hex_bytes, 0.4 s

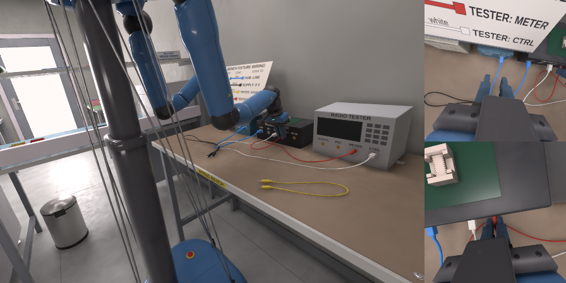R 300 343 965, 28 94 21, 60 0 -80, 11. L 71 199 1164, 34 91 24, 58 0 -82, 24. Base. Camera 403, -4 33 94, 99 11 0

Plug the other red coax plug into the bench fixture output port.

856809820800800800FFF800800800800800800BEA7FC7FF7FF
